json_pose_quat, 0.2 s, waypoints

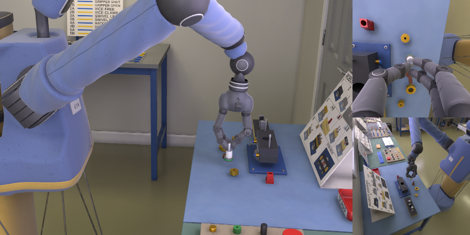R 663 -87 85, -10 -4 -99, -99 9 10, 0, tips 0 -12 176, 15 13 178, -15 4 175. Base. Camera 500 -1492 680, -1 94 -34, 100 1 1
{"arm": {"position": [0.663, -0.087, 0.085], "rotation": [0.052, 0.674, -0.736, -0.018], "gripper": 0.000, "thumb": [0.000, -0.012, 0.176], "index": [0.015, 0.013, 0.178], "middle": [-0.015, 0.004, 0.175]}, "base": [0.000, 0.000, 0.000]}

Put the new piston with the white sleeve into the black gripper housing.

{"arm": {"position": [0.692, -0.074, 0.119], "rotation": [0.053, 0.675, -0.736, -0.018], "thumb": [0.000, -0.006, 0.173], "index": [0.015, 0.004, 0.175]}}
